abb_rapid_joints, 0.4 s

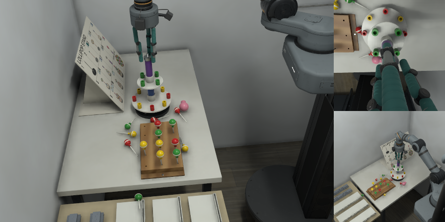R joints 33 -38 49 59 -25 85 -71, 664 -48 251, 0 -1 -100, 79 -62 1, 39. Torso joints 849. Base. Camera 512 1086 906, 6 -77 -63, -100 -4 -4
MoveAbsJ [33.1,-37.9,49.3,59.1,-25.0,84.7,-71.3], vmax, fine, tool0;
g_MoveTo 39.4;
Set_torso [848.6];
Set_base [0.0,0.0,0.0];

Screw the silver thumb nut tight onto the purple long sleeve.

MoveAbsJ [32.8,-37.6,49.4,59.0,-25.2,85.0,-74.7], vmax, fine, tool0;
g_MoveTo 22.4;
